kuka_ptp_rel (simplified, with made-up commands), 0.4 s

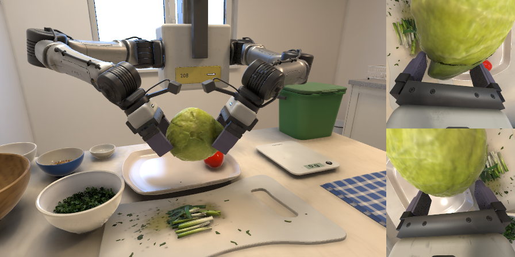R joints 99 56 -111 99 117 -48 138, 556 -243 1000, 15 54 -83, 96 -29 -1, 94. L joints 83 4 -85 61 110 -69 124, 590 -116 1001, -17 -54 -82, -96 29 1, 94. Torso joints 415. Camera 1110 -342 1214, -91 28 -31, 30 95 -2

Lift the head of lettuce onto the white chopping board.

R: PTP_REL {A1 -6.08, A2 -14.10, A3 4.84, A4 -20.19, A5 7.11, A6 -6.30, A7 -12.94}
L: PTP_REL {A1 -1.16, A2 0.48, A3 1.83, A4 -11.21, A5 -0.09, A6 -1.29, A7 -5.82}
SET_torso({t1 -1.0})
